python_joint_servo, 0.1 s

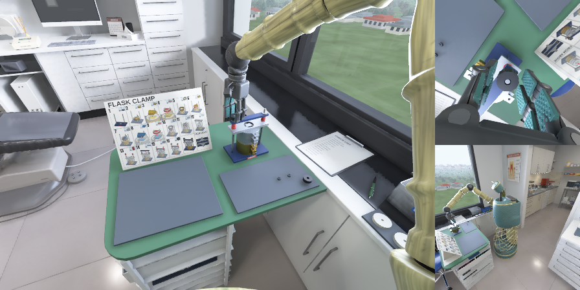R joints 136 13 25 88 -32 -58 81, 826 -142 227, 0 0 -100, 79 61 0, 44. Torso joints 541. Base. Head -5 40. Camera 135 -8 654, 76 -7 -64, -9 -100 0
arm.servo_j([2.378, 0.234, 0.438, 1.542, -0.556, -1.006, 1.410])
arm.gripper.move(0.044)
torso.move(0.541)
base.move(0.000, 0.000, 0.000)
head.move(-0.091, 0.700)

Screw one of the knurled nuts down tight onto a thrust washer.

arm.servo_j([2.341, 0.301, 0.532, 1.542, -0.674, -1.052, 1.050])
head.move(-0.093, 0.700)
